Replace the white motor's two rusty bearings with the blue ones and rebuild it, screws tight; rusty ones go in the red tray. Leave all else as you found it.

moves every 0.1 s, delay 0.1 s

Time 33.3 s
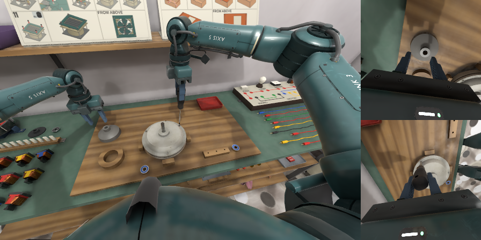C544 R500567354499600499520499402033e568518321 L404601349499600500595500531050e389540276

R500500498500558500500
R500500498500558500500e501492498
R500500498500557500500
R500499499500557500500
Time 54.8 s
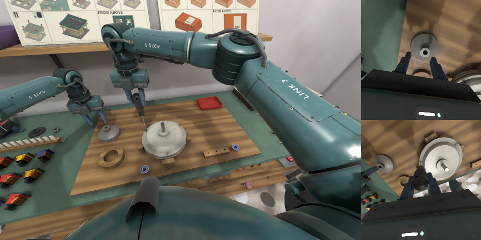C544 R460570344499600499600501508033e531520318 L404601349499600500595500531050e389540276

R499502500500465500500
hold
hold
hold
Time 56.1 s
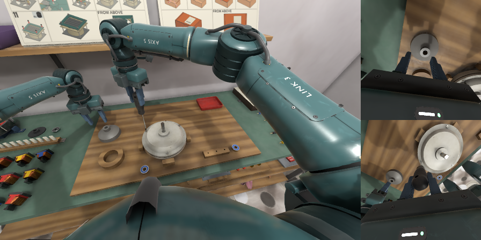C544 R460568344500600500583500444033e530518317 L404601349499600500595500531050e389540276

R500500499500558500500
R500500499500558500500
R500500499500557500500
R500500499500558500500
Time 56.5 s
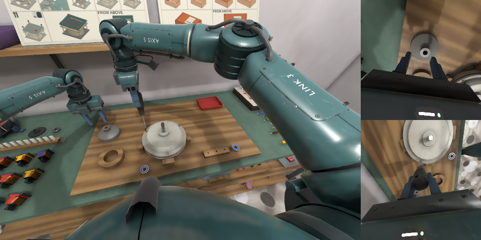C544 R460568344499600499512499401033e531516317 L404601349500600500595500531050e389540276

R499500499500558500500
R499500499500557500500e498492497
R499499500500557500500
R500499500500557500500
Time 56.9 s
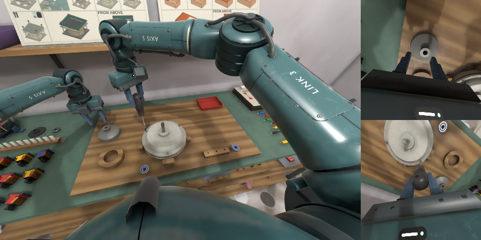C544 R460568343499600499433499426033e530513316 L404601349500600500595500531050e389540276

R499500500500558500500
R499500500500558499500
R499500500500558499500
R499499500500558500500
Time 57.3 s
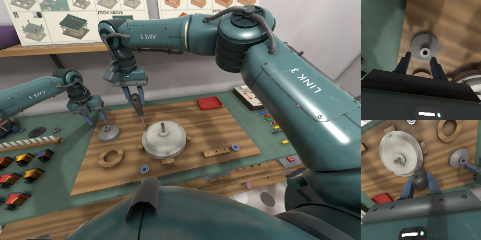C544 R459568343500600499400500502033e529511315 L404601349499600500595500531050e389540276

R499499500500557500500e497491495
R500500500500557500500
R500501501500554500500
R500506501500534500500
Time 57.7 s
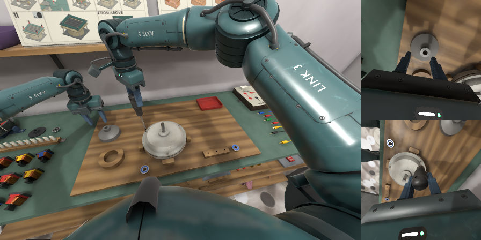C544 R459568343499600500436500576033e528508313 L404601349500600500595500531050e389540276

R500509500500508500500
R500507499500478500500
R501503500500455500500
R501503500500444500500
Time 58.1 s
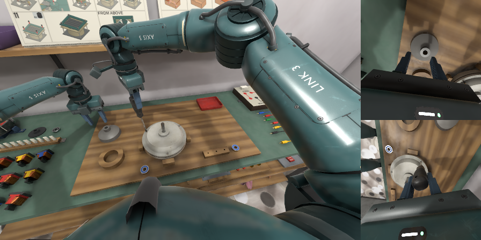C544 R459570343499600500433500574033e528508313 L404601349499600500595500531050e389540276

R501503500499442500500
R501503500500441500500
R501503500500441500500
R501503500500442500500
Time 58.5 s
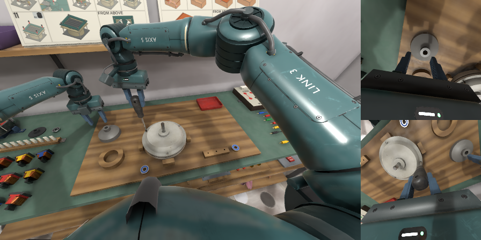C544 R459570343500600499400500499033e529511315 L404601349499600500595500531050e389540276

R501503500500442500500
R501503501500441500500
R501503501499441500500
R501503501499441500500
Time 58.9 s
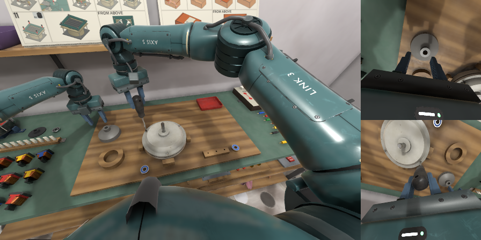C544 R460570343500600499435500424033e530514316 L404601349499600500595500531050e389540276

R501503501500442501500
R501503501500441501500e503503502
R500503501500441500500
R499503501500442500500
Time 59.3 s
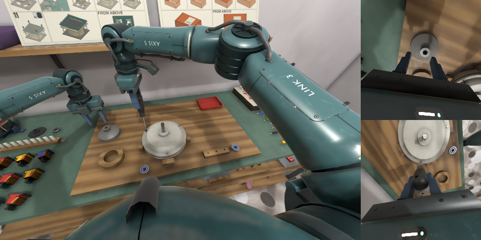C544 R460570344499600499515500401033e531516317 L404601349499600500595500531050e389540276

R499503501500441500500
R500503501499441500500
R499503501499442500500
R499502501500442500500
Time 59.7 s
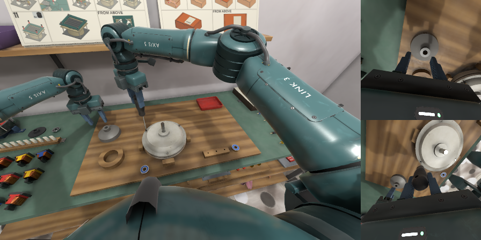C544 R460570344500600500585500447033e531518318 L404601349499600500595500531050e389540276

R499502500500442500500
R499502500500441500500
R499502500499445500500
R500503500499465500500
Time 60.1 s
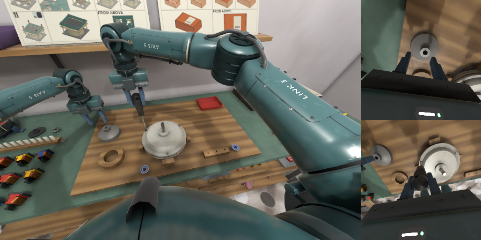C544 R459570344500600500596500528033e530520318 L404601349499600500595500531050e389540276

R500503500
R500503500500497500500
hold
hold
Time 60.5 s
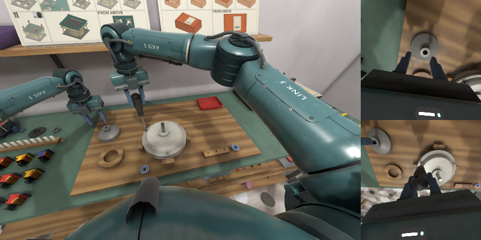C544 R459570344499600500588501548033e530521318 L404601349499600500595500531050e389540276

R500497500
R500492500500504500500
R501492500500524500500
R501497500500545500500
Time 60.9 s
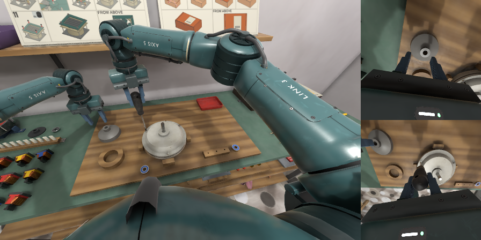C544 R459568344499600500591501541033e530520318 L404601349500600500595500531050e389540276

R501500500500555500500
R501500500500557500500e500494499
R501499500500557500500
R501499499500557500500
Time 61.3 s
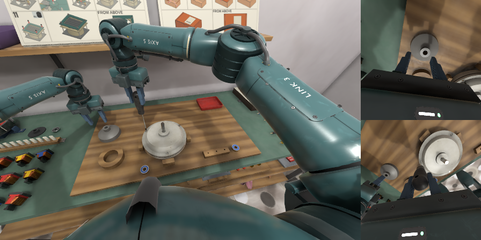C544 R460568344500600500593500463033e530518317 L404601349500600500595500531050e389540276

R500500499500557500500
R500500499500558500500
R500499499500558500500
R500499499500557500500e500492498
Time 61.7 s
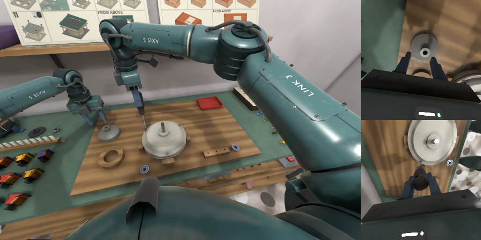C544 R460567344500600499533499406033e530516317 L404601349500600500595500531050e389540276

R500500499500557500500
R499500499500557500500
R499500499500557500500
R500500499500557500500
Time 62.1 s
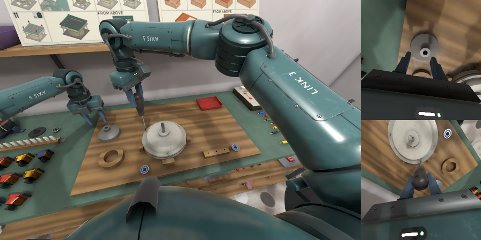C544 R460568343499600499450499413033e530514316 L404601349499600500595500531050e389540276

R499500500500557499500
R499500500500558499500
R499499500500557500500
R499499500500558500500e498491495
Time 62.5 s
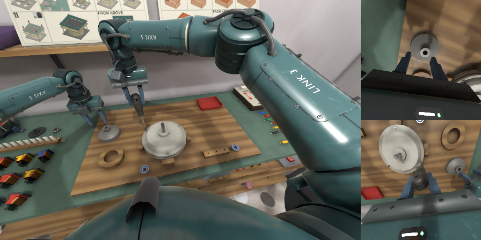C544 R459568343500600499402499481033e530512315 L404601349500600500595500531050e389540276

R499500501500557500500
R499500501500557499500
R500500500500557499500
R500500500500554500500
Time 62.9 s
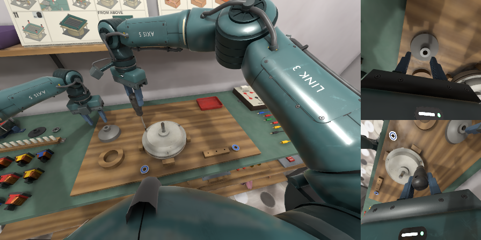C544 R459568344500600499421500561033e528509313 L404601349500600500595500531050e389540276

R500505500500534500500
R500510500500508500500
R500508500500478500500
R501503500500455500500
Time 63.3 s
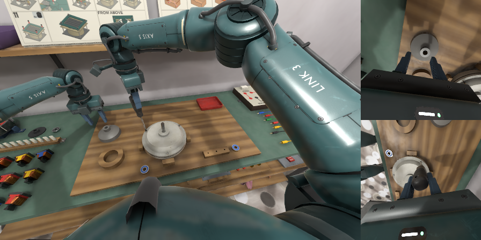C544 R459570344499600499447500585034e528508313 L404601349500600500595500531050e389540276

R501503500500444500500
R501503500500442500500
R501503500500442500500
R501503500500442500500
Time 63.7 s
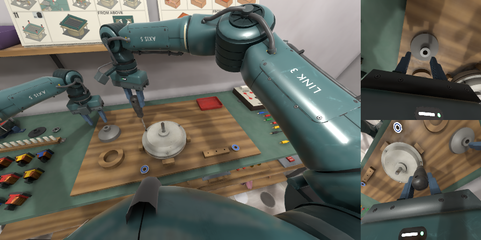C544 R459570343500600499402500520033e529511315 L404601349499600500595500531050e389540276

R501503500500442500500
R501502500500442500500
R501502501500441500500e503504502
R501503501499441501500
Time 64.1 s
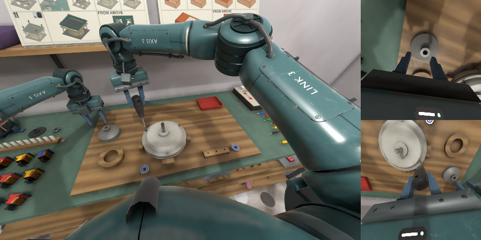C544 R459570343500600500420500440033e530513316 L404601349499600500595500531050e389540276

R501502501499441501500
R501502501500442500500
R500502501500442500500
R500502501500442500500
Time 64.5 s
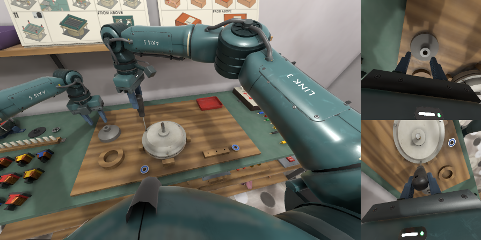C544 R460570343500600500494500400033e531515317 L404601349499600500595500531050e389540276

R500502501500441500500
R500502501499442500500
R500502501499442500500
R500502501500441500500
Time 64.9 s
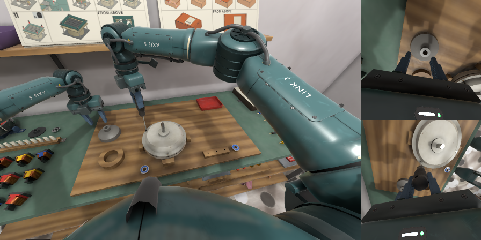C544 R460570344500600500571500430033e531518318 L404601349499600500595500531050e389540276

R499502500500441500500
R499502501499442500500
R499502501499442500500
R499502500500445500500
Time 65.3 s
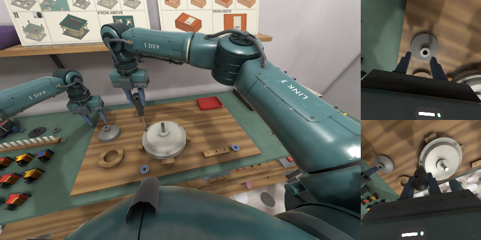C544 R459570344500600499600501508033e530520318 L404601349499600500595500531050e389540276

R500502499500465500500
R500502500
hold
R500502500500499500500
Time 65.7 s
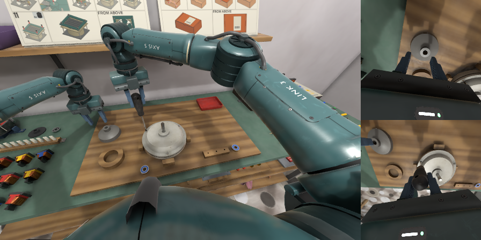C544 R459570344499600499588501547033e530521318 L404601349499600500595500531050e389540276

hold
hold
R500497500
R500492500499504500500
R500492500500523500500
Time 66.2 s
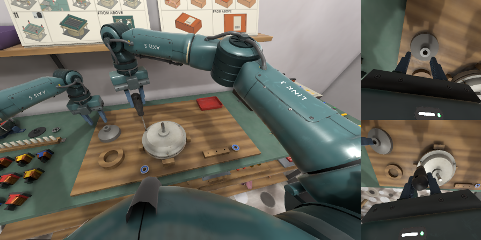C544 R459569344499600500588501548033e530521318 L404601349500600500595500531050e389540276

R501496500500545500500e499493499
R501500500500555500500e501491498
R501500500500557500500
R501499499500557500500
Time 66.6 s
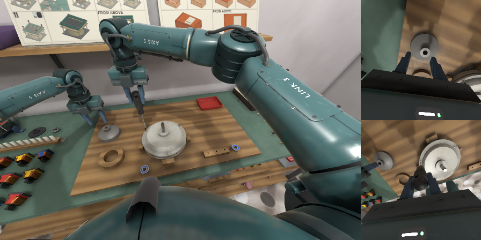C544 R460567344499600499600501494033e530518317 L404601349499600500595500531050e389540276

R501500499500557500500
R501500500500558500500
R500499500500557500500
R500499499500557500500
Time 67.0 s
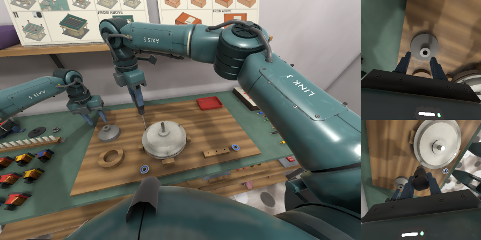C544 R460567344499600500561500421033e531516317 L404601349500600500595500531050e389540276

R500500498500557500500
R500500499500558500500
R500500499500558500500
R499500499500557500500
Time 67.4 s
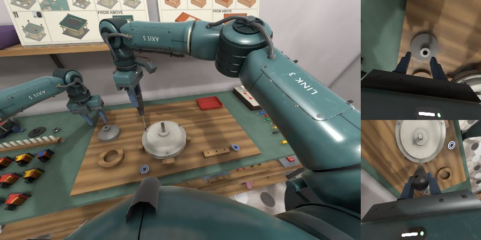C544 R460567343499600499480499402033e531514316 L404601349499600500595500531050e389540276

R499500499500557500500
R499500500500558500500
R499499500500558500500e496491496
R499499500500557500500
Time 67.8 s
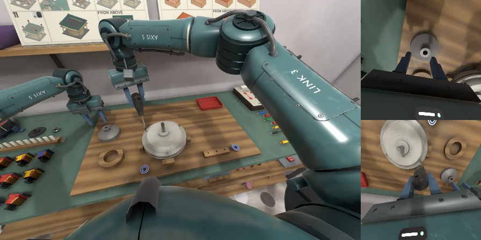C544 R460567343499600499413499451033e530512316 L404601349499600500595500531050e389540276

R499500500500557500500
R499500500500558499500
R499500501499558499500
R499500501500557500500
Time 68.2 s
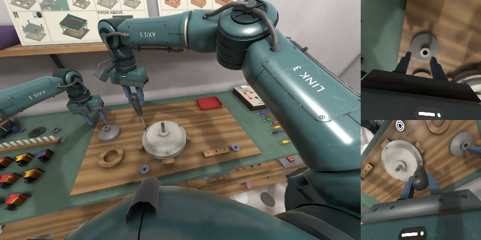C544 R459567343500600500406500534033e529509314 L404601349499600500595500531050e389540276

R500500501500553500500
R500505500500533500500
R500510500500508500500
R500508500500478500500
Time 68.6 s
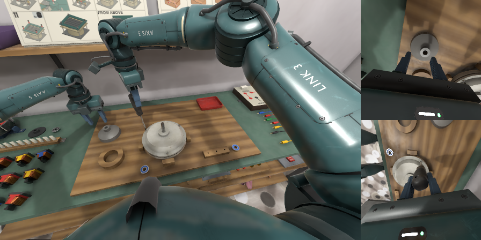C544 R459568344499600499450500587033e528508313 L404601349499600500595500531050e389540276

R501503499500455500500
R501502499500444500500
R501502500500442500500e503505503
R501502500500442500500
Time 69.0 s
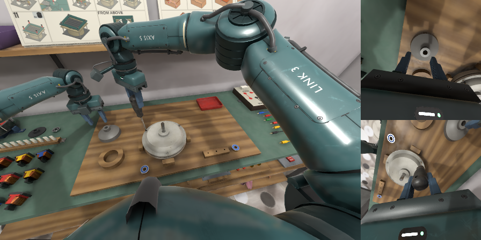C544 R459570343500600499413500550033e529510314 L404601349499600500595500531050e389540276

R501502500500442500500
R501502501500442500500
R501502501500441501500
R501502501500441501500
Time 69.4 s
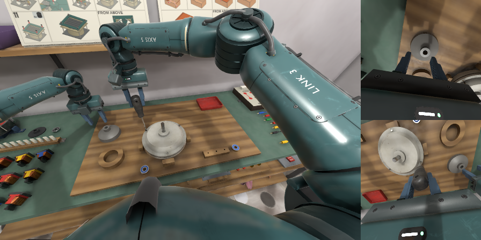C544 R459569343500600499405500468033e529512315 L404601349499600500595500531050e389540276

R501502501500441501500
R501502501500441500500
R500502501500441500500
R500502501500442500500
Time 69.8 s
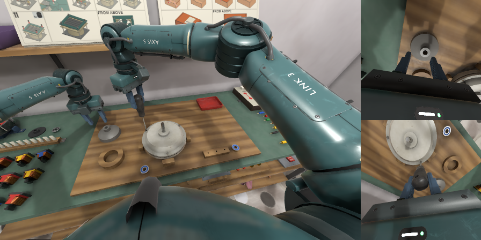C544 R460569343500600499463499407033e531515317 L404601349499600500595500531050e389540276

R500502501500442501500
R500502501500441501500
R499502501500441500500e499503501
R499502501499441500500
